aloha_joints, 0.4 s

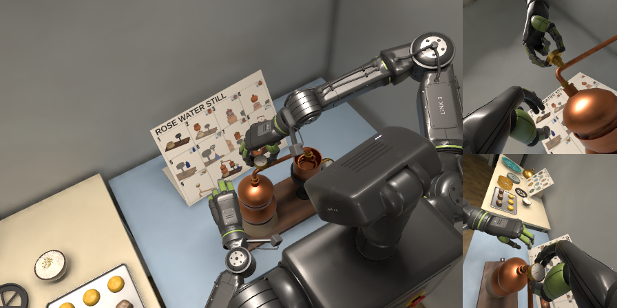R joints 112 34 -108 118 84 -44 32, 420 -11 327, 2 0 -100, 55 83 1, 31, tips 15 23 124, 24 70 125, 6 69 125, -10 42 56, -22 41 51. L joints -1 37 -43 129 125 39 -105, 439 96 230, 80 -20 -57, -54 18 -82, 32, tips 15 -24 125, 23 -70 125, 6 -70 125, -10 -40 66, -21 -39 59. Torso joints 467. Base. Camera -156 312 1274, 54 -23 -81, -49 -87 -9
[-0.014, 0.638, -0.742, 2.244, 2.178, 0.685, -1.839, 0.33, 0.015, -0.024, 0.125, 0.023, -0.070, 0.125, 0.006, -0.070, 0.125, -0.010, -0.040, 0.066, -0.021, -0.039, 0.059, 1.961, 0.601, -1.893, 2.052, 1.461, -0.764, 0.565, 0.33, 0.015, 0.023, 0.124, 0.024, 0.070, 0.125, 0.006, 0.069, 0.125, -0.010, 0.042, 0.056, -0.022, 0.041, 0.051, 0.467, 0.000, 0.000, 0.000]

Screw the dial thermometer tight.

[-0.013, 0.639, -0.742, 2.245, 2.179, 0.685, -1.840, 0.33, 0.015, -0.023, 0.124, 0.023, -0.070, 0.125, 0.006, -0.070, 0.125, -0.010, -0.040, 0.065, -0.021, -0.039, 0.059, 1.976, 0.444, -1.855, 2.139, 1.148, -1.199, 1.519, 0.17, 0.017, 0.037, 0.121, 0.023, 0.063, 0.123, 0.006, 0.063, 0.123, -0.011, 0.044, 0.055, -0.022, 0.041, 0.051, 0.467, 0.000, 0.000, 0.000]
